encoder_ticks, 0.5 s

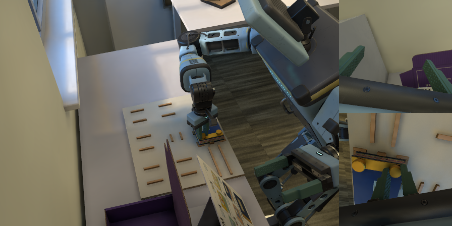R joints 108 32 -88 119 -100 91 -26, 410 -97 840, -1 0 -100, 92 39 -1, 20. L joints 49 64 42 136 -120 82 1, 430 464 1247, 99 7 -8, 3 -90 -44, 110. Torso joints 374. Base. Camera 693 872 1855, -12 -74 -66, -97 23 -8
3280,2407,1045,3397,910,3087,1747,20,2607,2772,2523,3595,681,2983,2064,110,374,0,0,2048

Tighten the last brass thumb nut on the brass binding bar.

3235,2403,1091,3401,884,3127,2457,0,2606,2771,2523,3595,680,2983,2063,110,374,0,0,2048
